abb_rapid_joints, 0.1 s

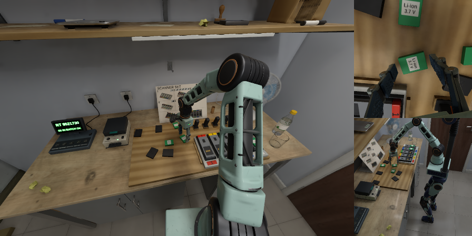R joints 14 42 27 101 -26 43 -92, 528 54 65, -1 0 -100, 88 47 -1, 74. Torso joints 419. Base. Camera 3 131 703, 74 -4 -67, -5 -100 0
MoveAbsJ [13.9,42.2,26.6,101.1,-25.7,43.4,-92.1], vmax, fine, tool0;
g_MoveTo 73.7;
Set_torso [419.5];
Set_base [0.0,0.0,0.0];

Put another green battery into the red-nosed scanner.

MoveAbsJ [13.8,43.1,26.0,101.6,-26.7,41.6,-92.2], vmax, fine, tool0;
Set_base [0.1,0.0,0.0];
